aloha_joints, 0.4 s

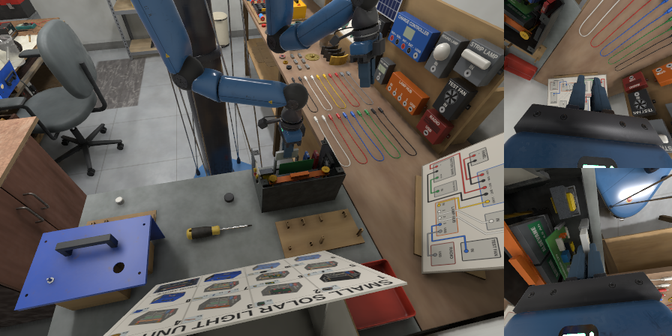R joints -39 8 84 0 -92 -27, 395 38 105, 0 0 -100, -91 41 0, 9. L joints 10 -1 131 0 -108 0, 455 282 317, 37 7 -93, -17 99 0, 16. Torso joints 845. Base. Camera 811 -401 726, -53 37 -76, 58 81 -1
[0.174, -0.016, 2.295, 0.000, -1.891, -0.001, 0.17, -0.676, 0.135, 1.469, 0.004, -1.604, -0.469, 0.09, 0.845, 0.000, 0.000, 0.000]

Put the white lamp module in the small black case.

[0.173, -0.017, 2.296, -0.001, -1.892, -0.001, 0.17, -0.676, 0.138, 1.428, 0.003, -1.569, -0.470, 0.00, 0.845, 0.000, 0.000, 0.000]
